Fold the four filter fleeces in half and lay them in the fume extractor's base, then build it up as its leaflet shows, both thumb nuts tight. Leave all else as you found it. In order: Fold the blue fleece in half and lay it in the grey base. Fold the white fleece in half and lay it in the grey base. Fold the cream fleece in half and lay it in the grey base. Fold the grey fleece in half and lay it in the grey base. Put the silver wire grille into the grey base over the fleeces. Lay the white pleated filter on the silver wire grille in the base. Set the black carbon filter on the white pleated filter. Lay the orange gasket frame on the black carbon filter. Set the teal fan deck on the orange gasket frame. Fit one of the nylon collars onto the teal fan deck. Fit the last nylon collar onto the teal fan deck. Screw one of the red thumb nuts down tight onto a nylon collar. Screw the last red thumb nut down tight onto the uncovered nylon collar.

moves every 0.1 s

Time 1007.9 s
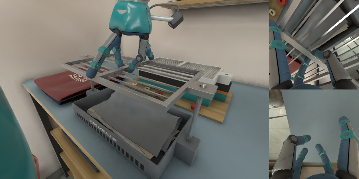C527 R579507260500600500599500510020t500480623i575500622m500514624r468500623e615467199 L497522320491599509576513436009t500504623i594500611m500482625r404500608e440456348 E547527

L500502500
L500504499
L499504499
L499503499500500499500
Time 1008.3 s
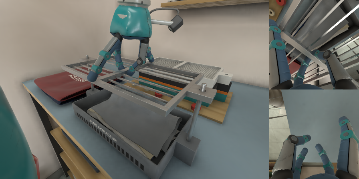C527 R579507260500600500599500510020t500480623i575500622m500514624r468500623e615467199 L498524320491599509576513436009t500504623i594500611m500482625r404500608e440457349 E547527

L500504499
L500504500
L500504500
L499504499
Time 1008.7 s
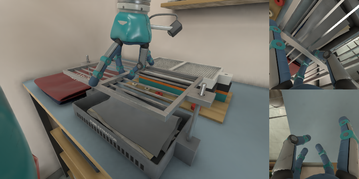C527 R579507260500600500599500510020t500480623i575500622m500514624r468500623e615467199 L498526320491599509576512436009t500504623i594500610m500482625r404500608e440459349 E547527

L499504499
L499504499
L500504500
L500504499
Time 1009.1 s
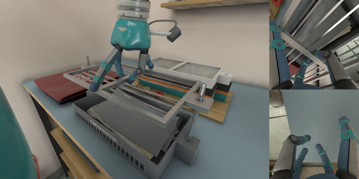C527 R579507260500600500599500510020t500480623i575500622m500514624r468500623e615467199 L498529320491599509576512436009t500504623i594500610m500482625r404500608e441460349 E547527

L499503499
L499503499
L499504500
L500504500
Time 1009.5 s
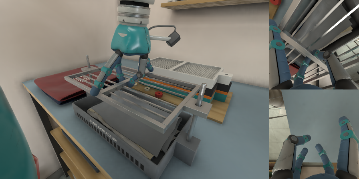C527 R579507260500600500599500510020t500480623i575500622m500514624r468500623e615467199 L498531320491599509576512436009t500504623i594500610m500482625r404500608e441461350 E547527

L500504499
L499504499
L499504499
L499504500
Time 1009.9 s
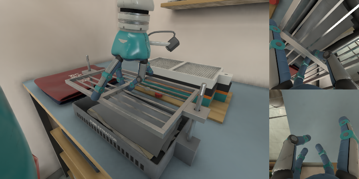C527 R579507260500600500599500510020t500480623i575500622m500514624r468500623e615467199 L498534320491599509576512436009t500504623i594500610m500482625r404500608e441463350 E547527

L499504500
L500503499
L500503499
L500504499
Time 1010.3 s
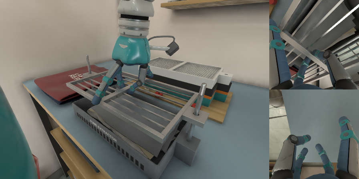C527 R579507260500600500599500510020t500480623i575500622m500514624r468500623e615467199 L498536320491599509576512436009t500504623i595500610m500482625r404500608e442464350 E547527

L499504499
L499504499
L499504500
L500504500
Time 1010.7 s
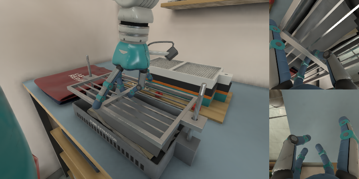C527 R579507260500600500599500510020t500480623i575500622m500514624r468500623e615467199 L498539320492599509576512436009t500504623i595500610m500482625r404500608e442466350 E547527

L499504499e503499500
L499504499e502500500
L500503499
L499504499
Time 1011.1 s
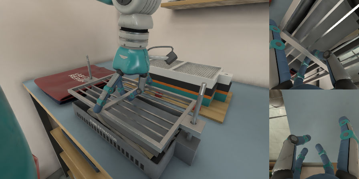C527 R579507260500600500599500510020t500480623i575500622m500514624r468500623e615467199 L498541320491599509576512436009t500504623i595500610m500482625r404500608e443466350 E547527

L499503500
L499504499
L500504499
L500504500
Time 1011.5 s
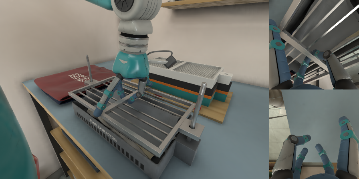C527 R579507260500600500599500510020t500480623i575500622m500514624r468500623e615467199 L498543320491599508576512436009t500504623i595500610m500482625r404500608e443468350 E547527

L500504500
L499504499
L499503499
L499503499
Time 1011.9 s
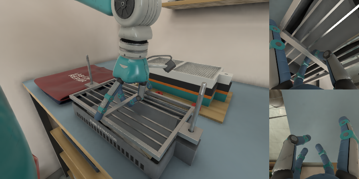C527 R579507260500600500599500510020t500480623i575500622m500514624r468500623e615467199 L498546320491599509576512436009t500504623i595500610m500482625r404500608e444469351 E547527

L500504499
L500504500
L499504500
L499504499
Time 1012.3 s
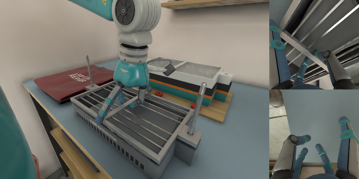C527 R579507260500600500599500510020t500480623i575500622m500514624r468500623e615467199 L498548320491599509576512436009t500504623i595500610m500482625r404500608e444471351 E547527

L499504499
L500504499
L500504499
L499498500
